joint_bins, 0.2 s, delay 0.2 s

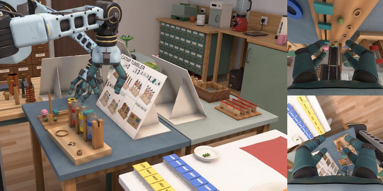R joints 101 80 -93 117 96 -96 -140, 404 -339 331, 0 1 -100, -100 4 0, 45, tips 18 -31 131, 19 30 131, -19 31 131, -19 -30 131. L joints 57 56 -90 107 -81 77 -15, 289 174 109, -51 -26 -82, 49 -87 -2, 49, tips 19 33 131, 19 -33 132, -19 -32 131, -19 32 131. Torso joints 795. Base. Camera 361 -1252 661, 16 92 -36, 99 -16 4

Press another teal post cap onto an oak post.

128 128 128 128 128 128 128 104 128 128 128 128 128 128 128 128 128 128 128 128 127 128 127 126 128 128 124 112 128 128 128 128 128 128 128 128 128 128 128 128 128 128 128 128
